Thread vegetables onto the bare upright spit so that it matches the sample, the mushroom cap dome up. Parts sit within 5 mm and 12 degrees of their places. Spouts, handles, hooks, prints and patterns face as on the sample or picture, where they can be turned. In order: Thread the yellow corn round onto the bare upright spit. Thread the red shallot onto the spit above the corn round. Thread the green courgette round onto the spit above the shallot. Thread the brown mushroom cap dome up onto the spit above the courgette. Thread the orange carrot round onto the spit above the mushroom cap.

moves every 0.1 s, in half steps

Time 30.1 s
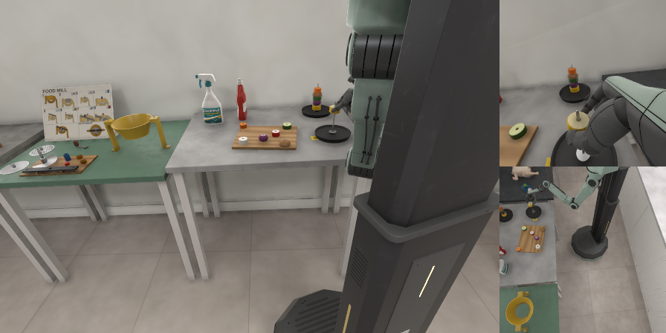C532 R596622549442575531538491592024t529527648i519587650m508554576r486552567e586624435

R493608503
R493608500
R492606502
R492598502
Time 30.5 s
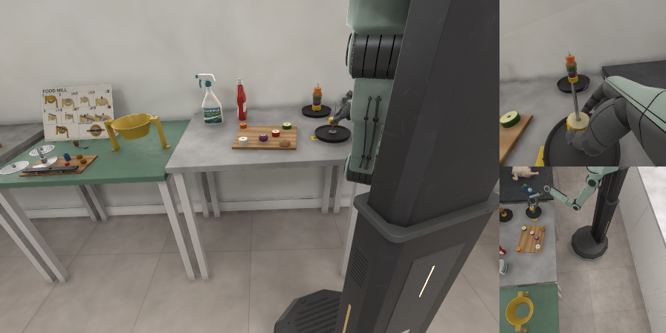C532 R596637549442575531538491592024t529527648i519587649m508554576r486552567e584626430

R493586500
R493572500
R492560502
R492548502
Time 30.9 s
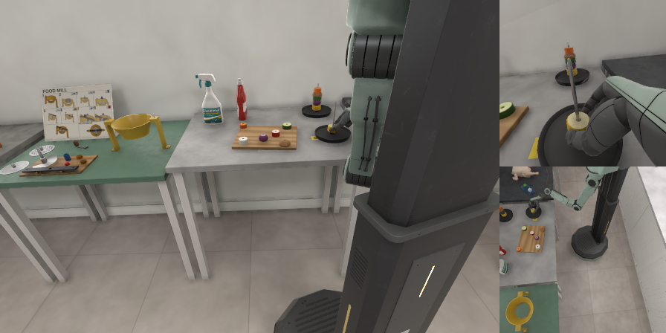C532 R596645549442575531538491592024t529527648i519587650m508554576r486552567e583627428

hold
hold
R493524500t497516497i503482497
R493512500t500501500i500499500
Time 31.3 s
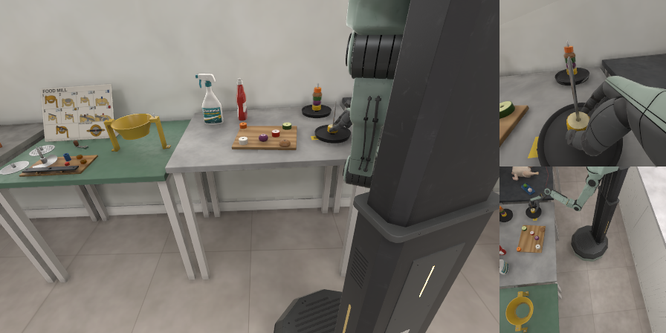C532 R596645549442576531539492592025t529527648i520588650m508554576r486552567e583627428

R492506502t500499500i500499500
R493502500i499500500
Rt500500499i500499500
R497500501i500499500
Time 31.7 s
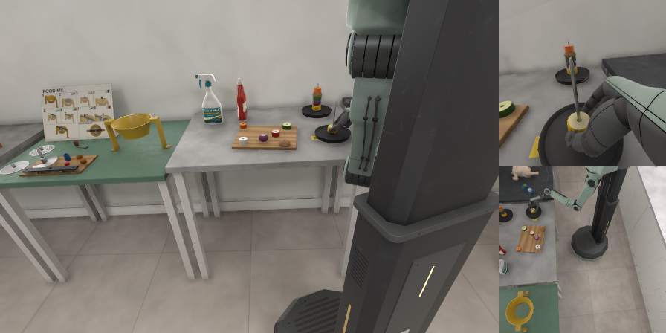C532 R595645549443576530538493592029t529524647i519591650m508554576r486552567e583627428

R504492498t500496500i501502500m500500501r500500501
R513482491t496490501i501507500m500499506r500498505
R529466480500498500500t493488501i501511499m500500507r501497508
R540454466499496497500t493497501i500502500m500500507r501497508
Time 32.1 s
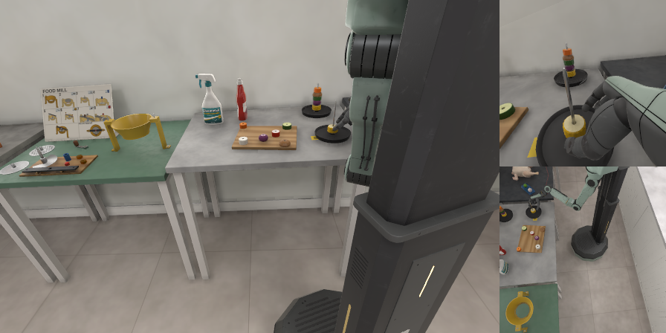C532 R600639546443577529538493592044t524514648i520600650m508553582r486549574e585627429

R530448448495490492500t495500500i500499500m500500507r500499506
R507446433493484489500t497502500i500496500m500499506r500499504
R469452433492480486500
R434464444491478485500i500499500
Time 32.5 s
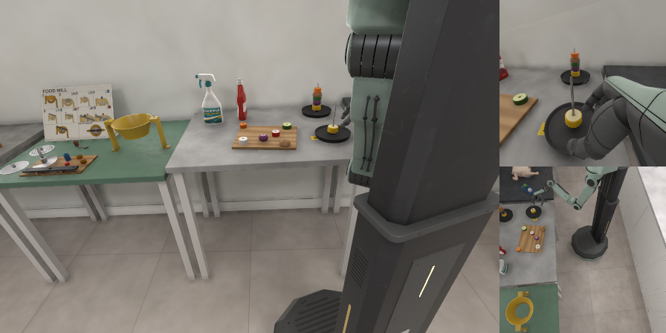C532 R598629532448583520526494596039t520516648i520596650m508552589r487548579e586627427

R412478468491480487500r500500501
R401488492494486491500
R395496509496490495500
R395500516498492496500
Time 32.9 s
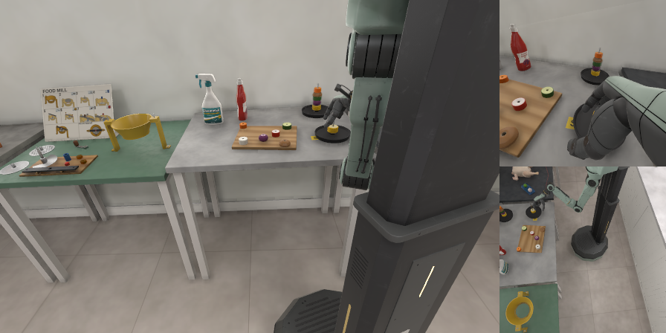C532 R577627530452587512517496599039t519516648i520596650m508552589r487548580e580628426

R397502517498494496500
R397500517498494496500
R398500518498494496500
R400500520499494497500
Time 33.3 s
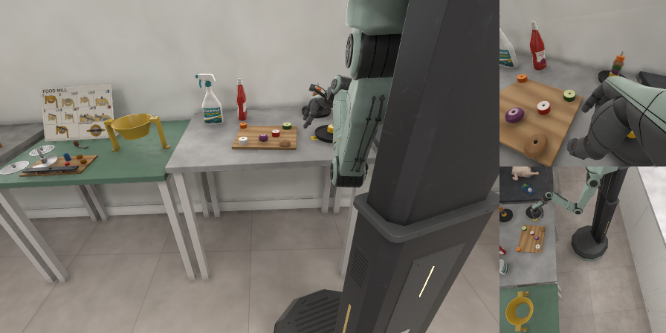C532 R554627534455589508512498599039t520516648i520596650m508552589r487548580e573628428

R398502518498494499500
R398502518497494498500
R398500518498494496500
R398500518499496497500
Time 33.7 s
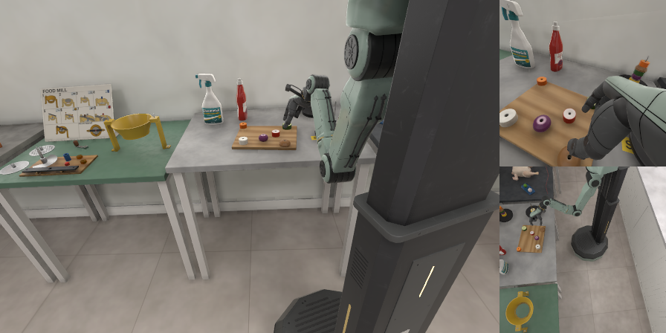C532 R531627537457590504508499600039t520516648i520596650m508552589r487548580e566627433

R400506520499496497500
R404510517499494497500
R418524514499494497500
R436536511
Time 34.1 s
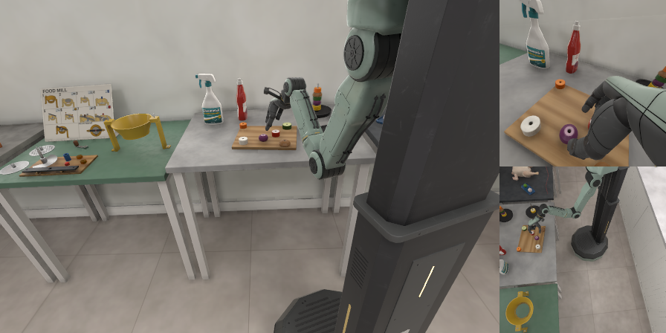C532 R512631541459591501504500600039t520516648i520596650m508552589r487548580e558624438

R464536505500498500500
R487528501500500500500
R500516500
hold
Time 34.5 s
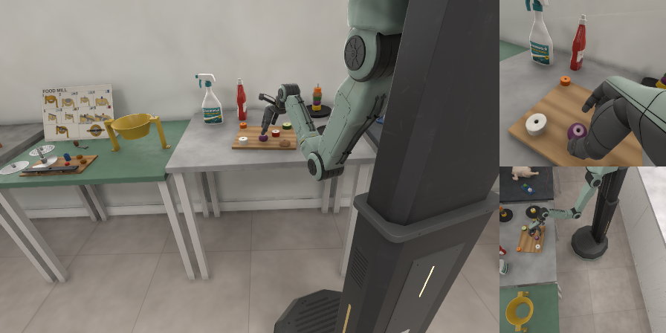C532 R508636541459591501504500600039t520516648i520596650m508552589r487548580e557625437

R502502501
hold
R500502500
R500512500
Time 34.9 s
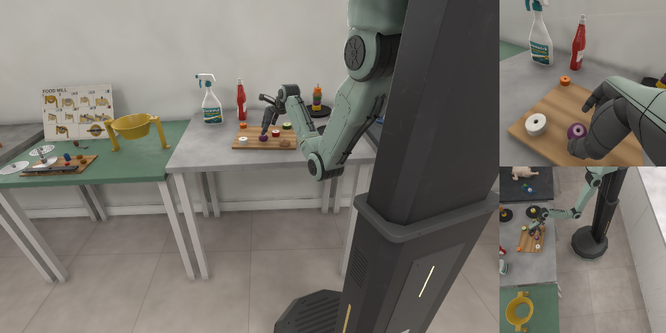C532 R508637541459591501504500600039t520516648i520596650m508552589r487548580e557625436

R502524501t500501500i500498500
R502536501t500504500i500496500
R502540501t500501500i500499500
R500536500t500503500i500497500
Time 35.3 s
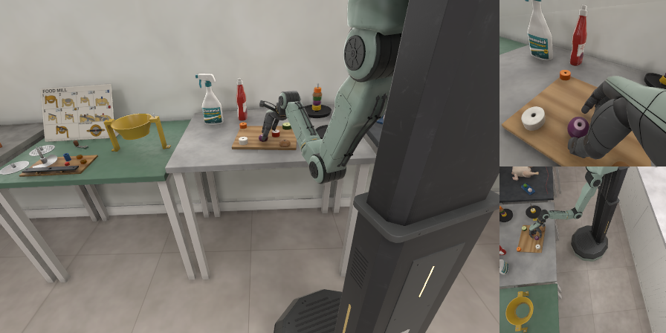C532 R508645541459591501504500600036t519518648i520594650m508552589r487548580e557626434

R500526500t500506500i500494500
R500512500t500509500i500491500
Rt500510500i500490500
Rt500499500i500499500
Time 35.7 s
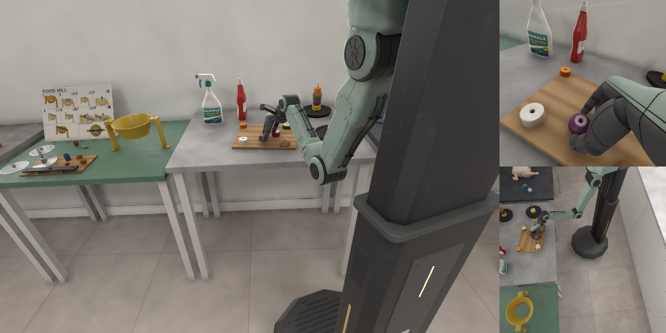C532 R508647541459591501504500600027t519524649i519588650m508552589r487548580e558626433

Rt501511498i502487498m500500498r500501498
R500498500t502525494i504475493m500500496r500500496
R500484500t503534490i505467489
R502466501i505469490m500500496r500500497
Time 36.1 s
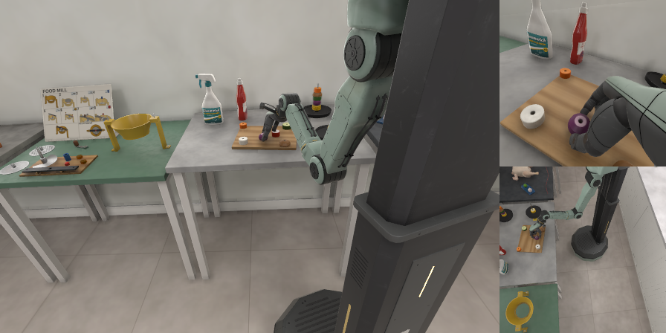C532 R508645541459591501504500600024t520525648i520585649m508552585r487548576e558626433

R513446501t503536489i505467489m500500496r500500497
R529432502m500500496r500500497
R554434504500498500500m500500496r500501497
R578442507m500500496r500501497
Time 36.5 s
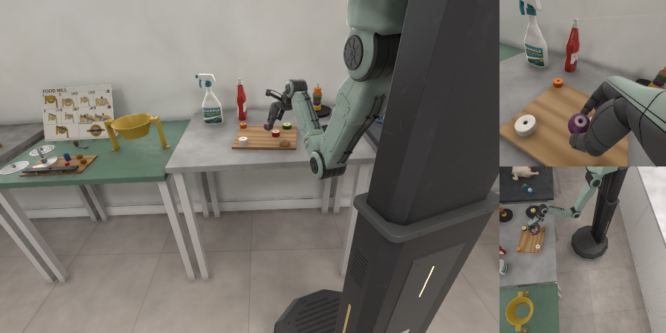C532 R517631542459591502504500600024t520526648i520585649m508553580r487549572e559624438

R589452509
R593458509498498499500m500501497r500501497
R593458509
R592460508500498500500
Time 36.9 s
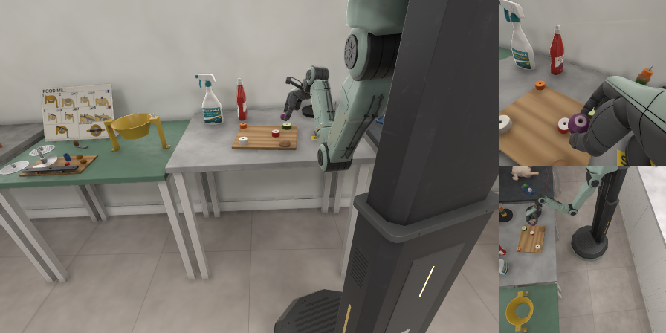C532 R538621545459591501502500600024t520526648i520585649m508553576r487550569e566622444

R592458508500498500500t502532491i505469491m500501499r500501498
R593460507t502529492i505473492
R593458509498498499500t501523495i503478495r500502499
R593460509t501522495i503479495m500500499
